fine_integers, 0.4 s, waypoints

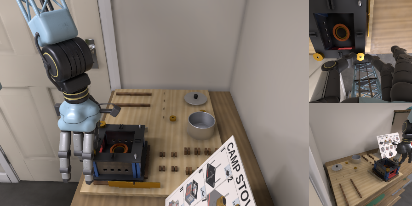R 487 -1 141, 0 -3 -100, -19 -98 2, 20, tips 0 -23 176, 30 95 176, 0 20 178, -30 95 176. Base. Camera 646 -483 634, 5 81 -58, 100 -7 -2
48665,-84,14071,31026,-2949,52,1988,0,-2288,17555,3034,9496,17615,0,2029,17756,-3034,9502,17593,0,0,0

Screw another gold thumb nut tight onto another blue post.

48659,-9,14088,27204,-15206,-145,416,0,-1233,17167,3034,9542,17589,0,524,17253,-3034,9467,17609,-12,0,0
